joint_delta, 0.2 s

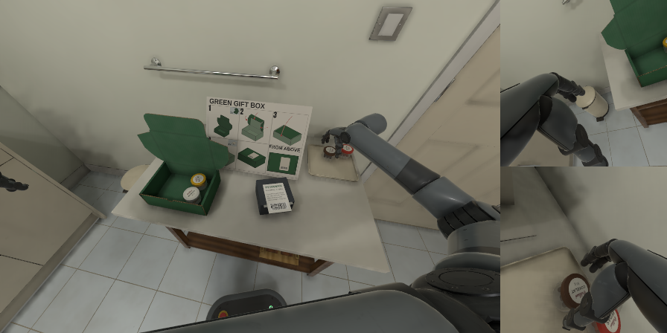R joints 24 64 -24 86 55 -51 11, 651 -463 65, 5 -9 -99, 99 10 4, 82, tips 16 -3 124, 28 96 125, 6 96 125, -13 40 67. L joints -21 53 55 135 76 -97 9, 361 487 268, 0 0 -100, -100 0 0, 96, tips 17 13 122, 29 -106 123, 6 -107 125, -13 -40 67. Torso joints 585. Base. Head -8 48. Camera 128 -11 578, 66 -9 -74, -14 -99 0

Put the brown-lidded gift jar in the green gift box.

R494483490483485521497499t500500500i500500500m500500500r500500500 Lt500500500r500500500 B500500500
